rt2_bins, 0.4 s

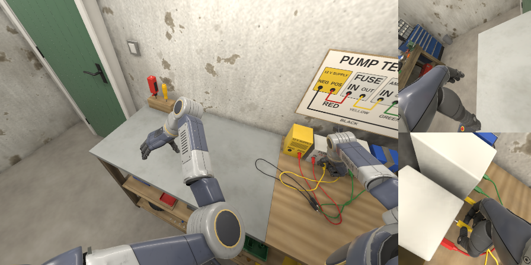R 478 -620 31, 28 15 -95, -41 -87 -26, 0, tips 18 36 106, 19 57 107, 7 45 63, -10 43 56, -22 42 51. L 499 113 196, 1 -1 -100, -3 -100 1, 96, tips 15 12 123, 21 -106 124, 4 -106 125, -13 -107 122, -28 -104 102. Base. Camera 115 -8 686, 70 -4 -72, -6 -100 0

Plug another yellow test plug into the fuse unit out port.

0 134 126 129 128 128 128 255 128 128 128 128 128 128 128 128 128 128 128 128 128 128 128 128 128 128 128 128 128 0 128 128 128 128 128 128 128 128 128 128 128 128 128 128 128 128 128 128
